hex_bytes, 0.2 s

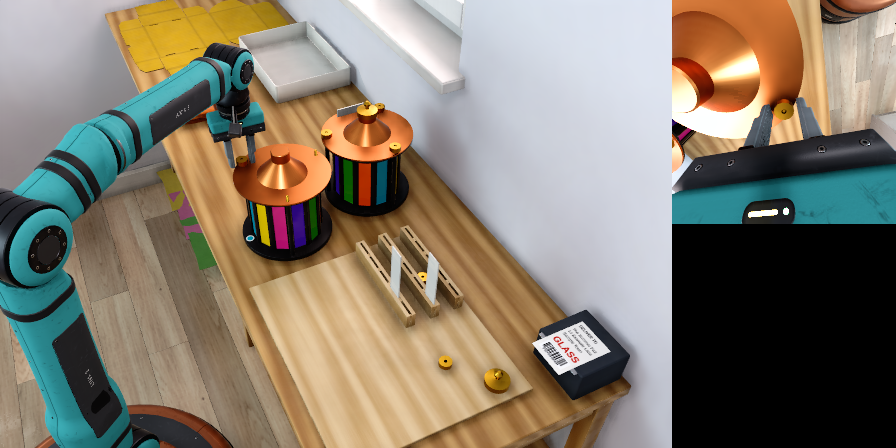R -228 886 1168, 0 100 0, -93 0 -37, 34. Camera 1072, -2 68 73, 100 3 0

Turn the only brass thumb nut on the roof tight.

8008008008078002CDB00
